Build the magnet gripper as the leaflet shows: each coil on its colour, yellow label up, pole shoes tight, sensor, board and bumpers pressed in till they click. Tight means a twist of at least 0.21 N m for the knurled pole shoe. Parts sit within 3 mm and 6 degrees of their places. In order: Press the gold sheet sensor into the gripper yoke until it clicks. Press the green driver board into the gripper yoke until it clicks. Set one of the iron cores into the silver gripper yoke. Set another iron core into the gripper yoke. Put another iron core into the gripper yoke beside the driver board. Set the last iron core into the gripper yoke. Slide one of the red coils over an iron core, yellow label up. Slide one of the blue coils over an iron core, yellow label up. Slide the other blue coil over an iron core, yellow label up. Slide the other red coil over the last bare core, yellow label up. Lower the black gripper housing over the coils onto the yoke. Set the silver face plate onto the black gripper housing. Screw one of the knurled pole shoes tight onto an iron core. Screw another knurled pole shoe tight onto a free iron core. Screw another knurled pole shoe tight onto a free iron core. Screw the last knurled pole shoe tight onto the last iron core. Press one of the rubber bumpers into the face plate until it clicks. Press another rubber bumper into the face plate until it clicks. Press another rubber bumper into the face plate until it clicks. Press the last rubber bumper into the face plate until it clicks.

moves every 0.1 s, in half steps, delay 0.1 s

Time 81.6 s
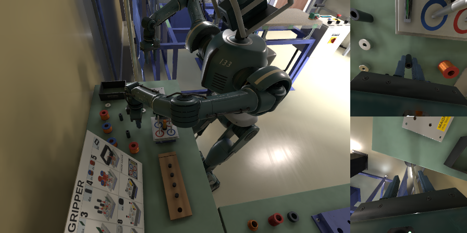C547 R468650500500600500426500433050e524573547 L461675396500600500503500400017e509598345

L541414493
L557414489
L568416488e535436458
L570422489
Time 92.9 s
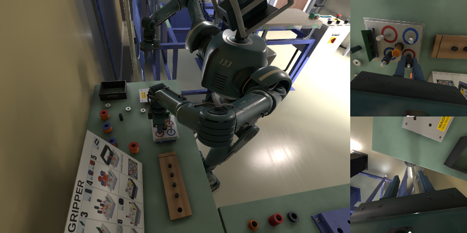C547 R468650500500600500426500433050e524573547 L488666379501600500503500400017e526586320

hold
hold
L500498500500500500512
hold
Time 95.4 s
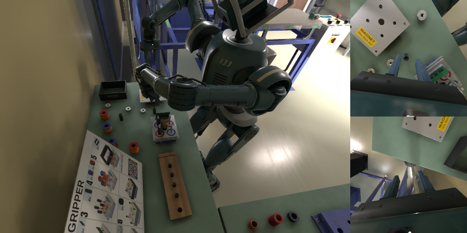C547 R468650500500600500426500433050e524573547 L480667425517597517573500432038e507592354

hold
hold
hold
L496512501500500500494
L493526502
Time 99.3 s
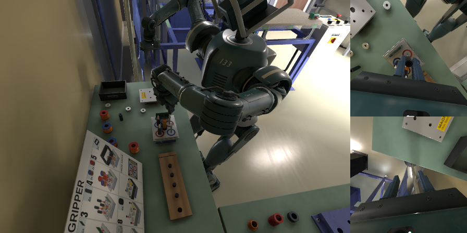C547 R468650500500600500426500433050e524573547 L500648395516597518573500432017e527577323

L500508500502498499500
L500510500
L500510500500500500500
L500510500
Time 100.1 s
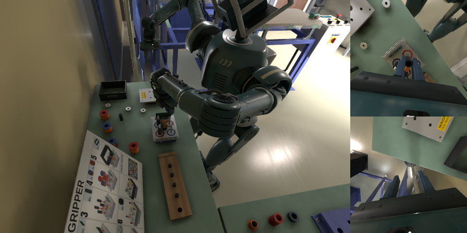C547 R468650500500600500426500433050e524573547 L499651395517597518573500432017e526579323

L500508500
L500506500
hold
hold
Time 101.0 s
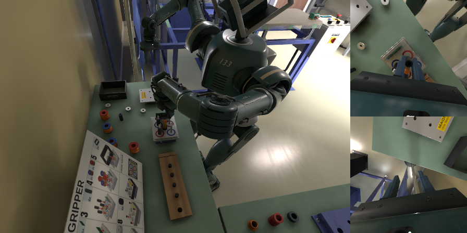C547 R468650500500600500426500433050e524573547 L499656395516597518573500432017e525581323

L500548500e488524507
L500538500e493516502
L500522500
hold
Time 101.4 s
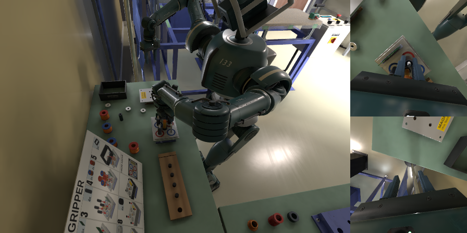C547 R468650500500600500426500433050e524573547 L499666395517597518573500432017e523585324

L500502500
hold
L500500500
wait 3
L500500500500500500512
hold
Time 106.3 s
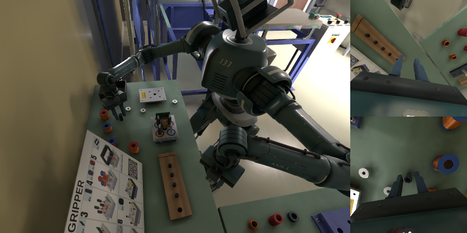C547 R435681410517597483432499427032e465631485 L535643311500600500573500432029e608600297

R500500500500500500468
hold
hold
hold
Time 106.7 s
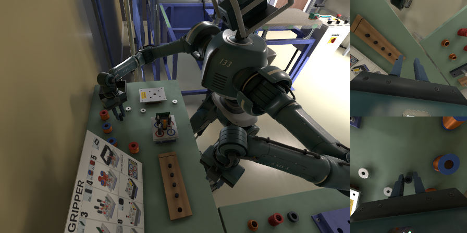C547 R435681410517597483432499427019e465631485 L535643311500600500573500432029e608600297

hold
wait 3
R500484500
R502466499
R514442494
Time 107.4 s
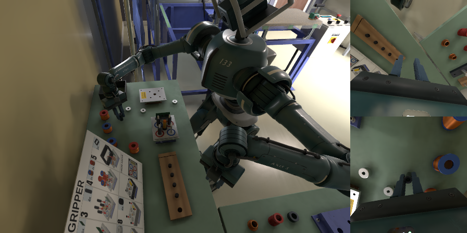C547 R436679410517597483432499427017e464630485 L535643311500600500573500432029e608600297

R531428486
R553426476
R569430470
R579436464
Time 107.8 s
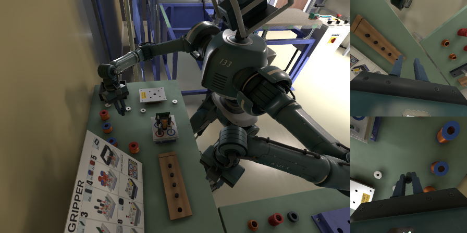C547 R441667408517597483432499427017e463626486 L535643311500600500573500432029e608600297

R579438462501500498500
R581438463
R581440463e490474468
R584444462e489466466
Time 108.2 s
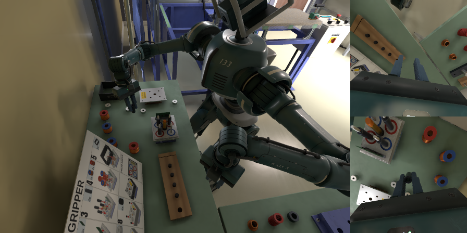C547 R458654400517597483431499427017e462623481 L535643311500600500573500432029e608600297

R586450460e491468458
R589460459501498498500 L501500498
R593470458
R596484457
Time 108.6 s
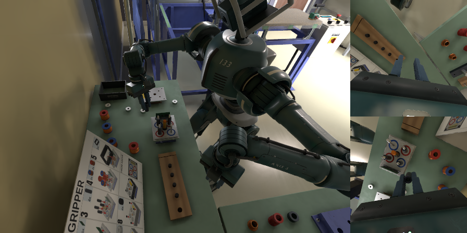C547 R478643391517597483432499427017e460617469 L535643311500600500573500432029e608600297

R596494457
R591508459
R579520464
R547530480
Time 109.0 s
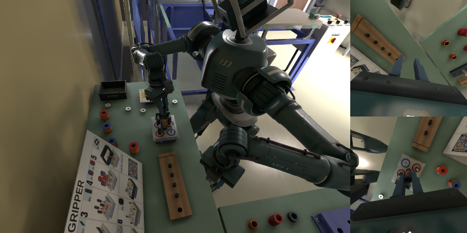C547 R498642383517597483432499427017e462617457 L535643311500600500573500432029e608600297

R517532492
R502520499
R500508500
hold
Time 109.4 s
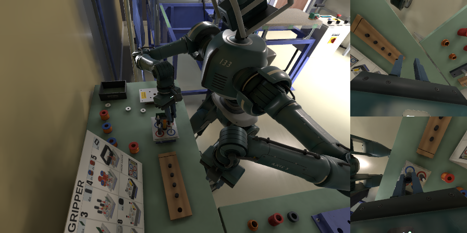C547 R502648381517597483432499427017e463620456 L535643311500600500573500432029e608600297

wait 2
R498502501
R497506503
R497508503
R498510501
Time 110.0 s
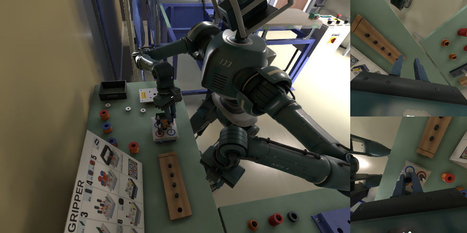C547 R501648381517597483432499427017e463620457 L535643311500600500573500432029e608600297

R500510500
R500510500
R500510500
R500510500
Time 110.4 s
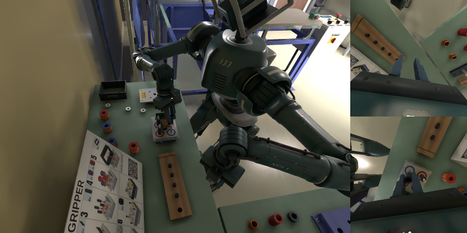C547 R501651381517597483432499427017e463621457 L535643311500600500573500432029e608600297

R500510500
R500508500
R500510500
R498512499
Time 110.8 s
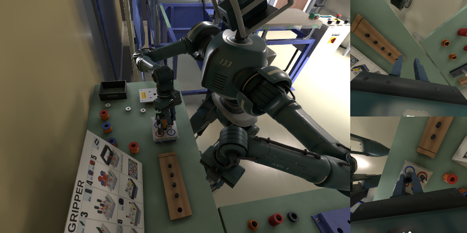C547 R501652381518597483432499427017e463622458 L535643311500600500573500432029e608600297

R498508499
hold
hold
R498516499
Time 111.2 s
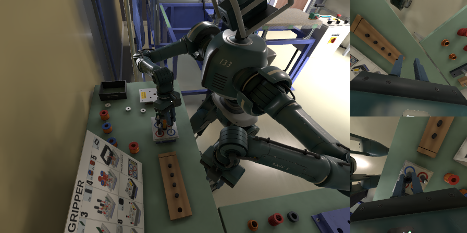C547 R501654381518597483432500427017e464623458 L535643311500600500573500432029e608600297

R498532499
R498546499500502500500
R498552499
R498552499
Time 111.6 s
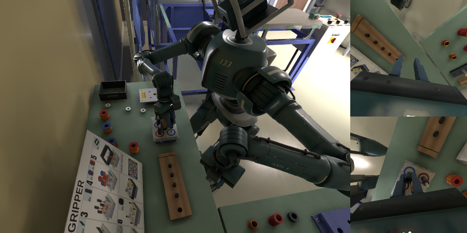C547 R501659381518597483432500427017e464626459 L535643311500600500573500432029e608600297

R498542499
R498524499
hold
hold
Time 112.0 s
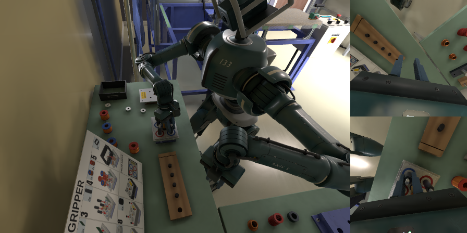C547 R501667381518597483432499427017e465630461 L535643311500600500573500432029e608600297

R500500500
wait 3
R500500500500500500512
hold
hold
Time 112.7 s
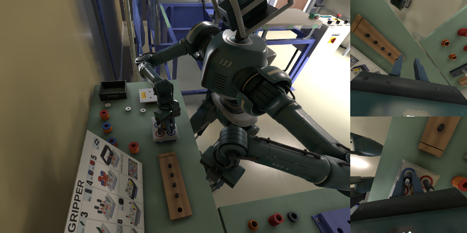C547 R501668381518597483431499427028e465630461 L535643311500600500573500432029e608600297

R500500500
R500494500
R498482499
R498460499502502501500
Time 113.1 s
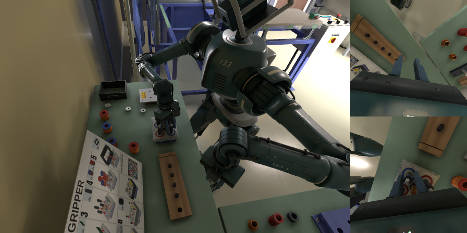C547 R501666381518597483431499427029e465629460 L535643311500600500573500432029e608600297

R498432499503508503500
R489416495507516506533
R463418485509522507500
R434440475510526507500
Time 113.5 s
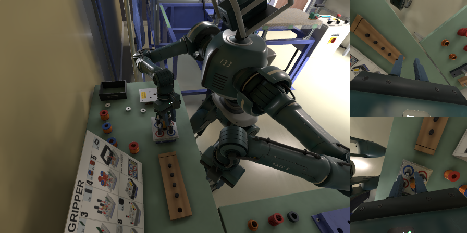C547 R499653381513598485426500433029e464623457 L535643311500600500573500432029e608600297

R414476467510528507500
R405506462510528507500
R403526462512528508500
R402540464512528508500
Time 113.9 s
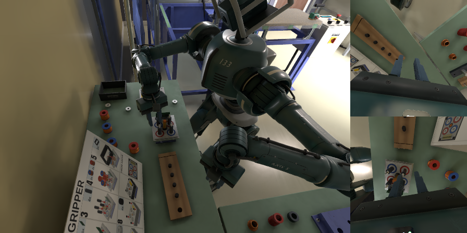C547 R482649374506599491414501449035e463614452 L535643311500600500573500432029e608600297

R406548465510526507500
R414554467510524507500
R429562471509522505500
R450564479505516504500
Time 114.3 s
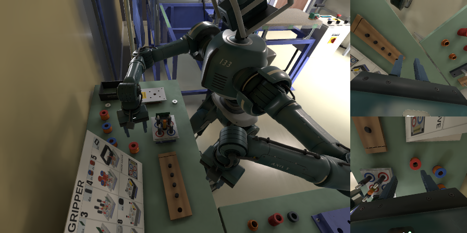C547 R462660366501600499405501468062e467613441 L535643311500600500573500432029e608600297

R474558490
R490540497
R498522499499500502500
hold
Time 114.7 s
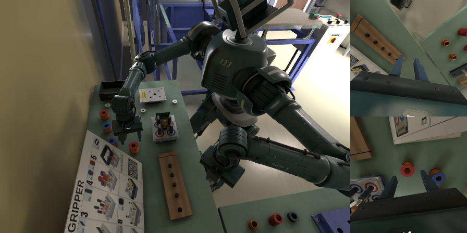C547 R458669365500600500404501471062e469616440 L535643311500600500573500432029e608600297

hold
hold
hold
R504512501500500500494
R506526500
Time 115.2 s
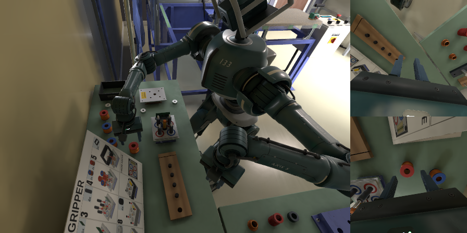C547 R458669365500600500404500471061e469617440 L535643311500600500573500432029e608600297

R506542500
R506550500
R504546501
R500534500
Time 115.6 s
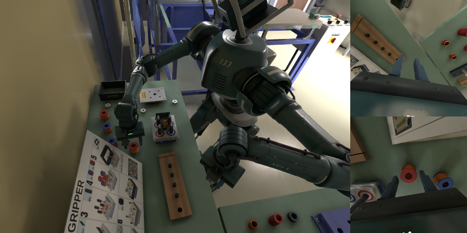C547 R460679365500600500404500471056e470621440 L535643311500600500573500432029e608600297

R498518499
R500506500
hold
R500500500500500500460
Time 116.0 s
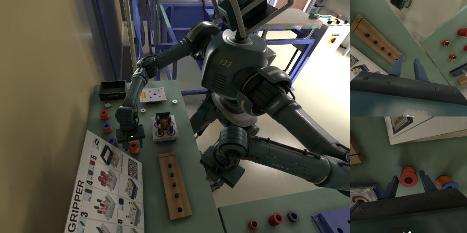C547 R460681365500600500404500471056e471622439 L535643311500600500573500432029e608600297

R500500500500500500460
R500500500500500500460
R500500500500500500460
R500500500500500500490
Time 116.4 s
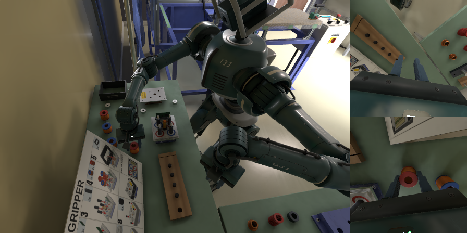C547 R460681365500600500404500471043e471623439 L535643311500600500573500432029e608600297

R500500500500500500490
R500500500500500500490
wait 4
R500482500
R500462500
R500432500
R500412500
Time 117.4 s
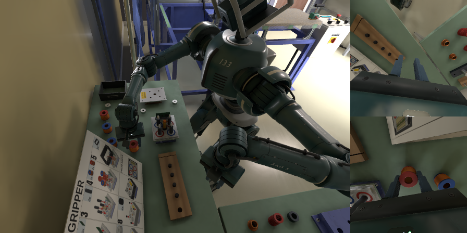C547 R459676365500600500404500471043e470621440 L535643311500600500573500432029e608600297

R501398498e493458496
R501394498
R501392498500498500500
R502392501
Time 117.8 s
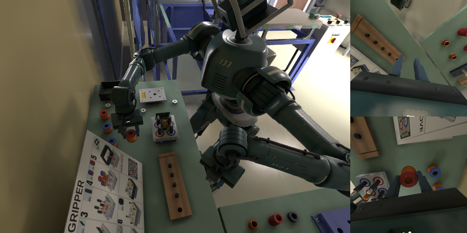C547 R459655365500600500404500471043e468612439 L535643311500600500573500432029e608600297

R511394505e497438497
R524402511e496426513
R551430525e489424530
R576460539e485446546
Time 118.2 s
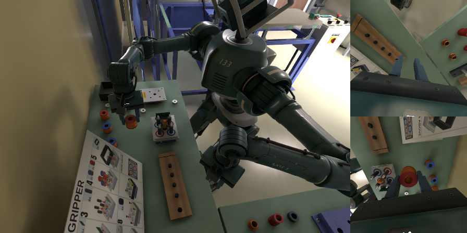C547 R465634367499600500405499470043e467595441 L535643311500600500573500432029e608600297

R592486549501500498500e483476545
R592506549e485500537
R582532542e488520526
R565560533
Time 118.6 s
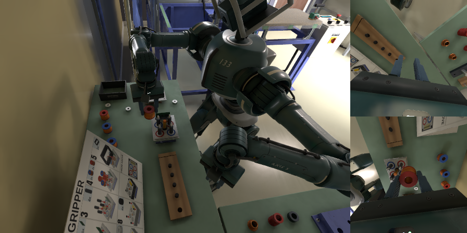C547 R481633376499600500405499470043e464592448 L535643311500600500573500432029e608600297

R536580519
R513586506
R502572501
R502550501
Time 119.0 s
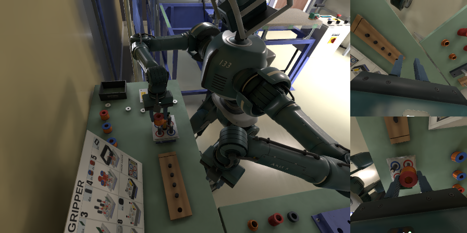C547 R488649379500600500405500470043e463600451 L535643311500600500573500432029e608601297

R500522500
hold
hold
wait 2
R502500501502502501500
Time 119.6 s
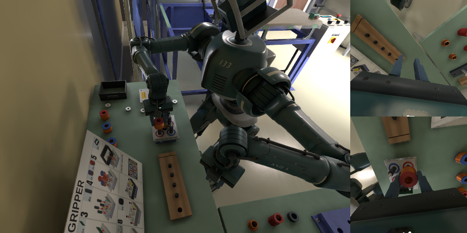C547 R487654379500600500405500470043e463604451 L535643311500600500573500432029e608601297

R501506502
R501510502
R501512502
R502510501
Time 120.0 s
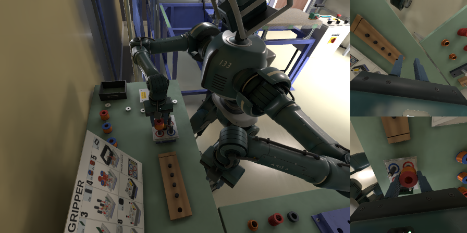C547 R488655379500600501404500471043e463604451 L535643311500600500573500432029e608601297

R500510500
R500510500
R500510500
R500508500
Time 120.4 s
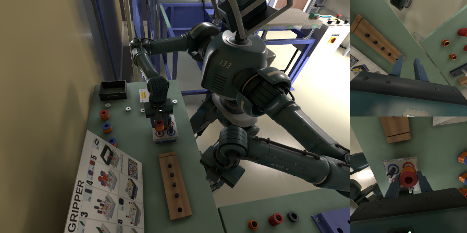C547 R488658380500600501404500471043e463605451 L535643311500600500573500432029e608601297

hold
hold
hold
R500506500
R500516500
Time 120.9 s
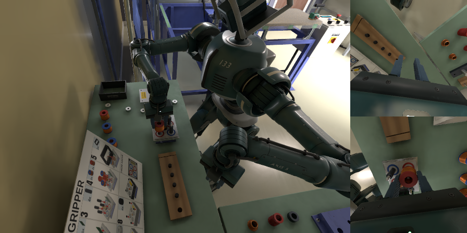C547 R488659379500600501404500471043e463606451 L535643311500600500573500432029e608601297

R500530500
R500536500
R500534500
R500524500
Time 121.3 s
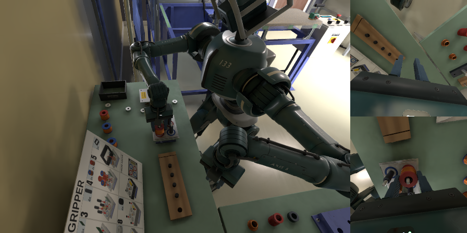C547 R488665379500600501404500471043e463609451 L535643311500600500573500432029e608601297

R500514500
hold
hold
hold
R500498500500500500510
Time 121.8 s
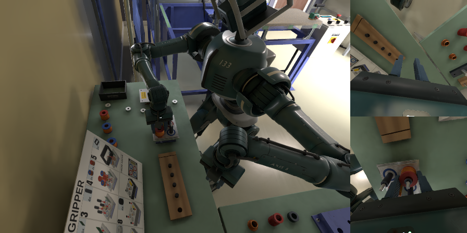C547 R488668379500600501404500471043e463611451 L535643311500600500573500432029e608601297

R500498500500500500508
hold
hold
R500492500
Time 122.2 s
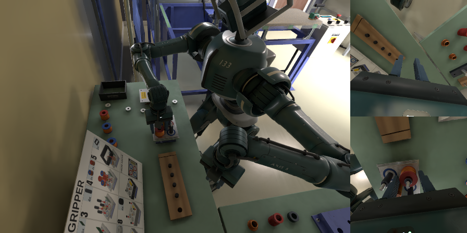C547 R488667379500600501404500471051e463611451 L535643311500600500573500432029e608601297

R500478500
R500454500498504499500
R501430498496512499500
R485416496492518498511
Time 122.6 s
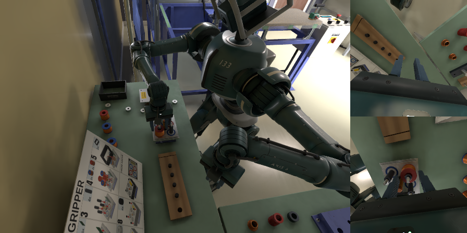C547 R488661379500600500404500473051e463608451 L535643311500600500573500432029e608601297

R459420492490520497500
R429444488490522497500
R407472482490522499500
R397500481490524499500
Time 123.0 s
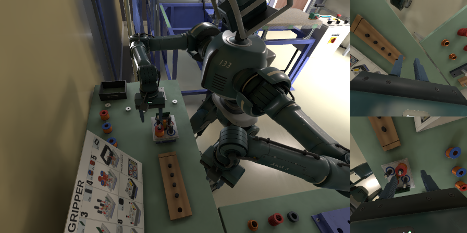C547 R478647377501600493401500488062e462602455 L535643311500600500573500432029e608601297

R397518483487524501500
R397528483487524501500
R397534483489522501500
R399538481489522503500
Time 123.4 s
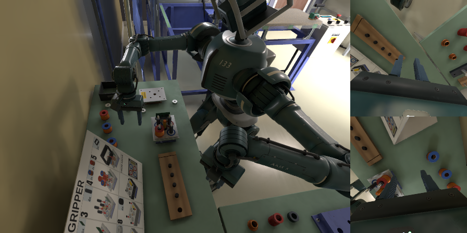C547 R454651373500599484400501506062e461605457 L535643311500600500573500432029e608601297

R403542483489522503500
R411550485489522503500
R427560487491518504500
R450560492495510503500
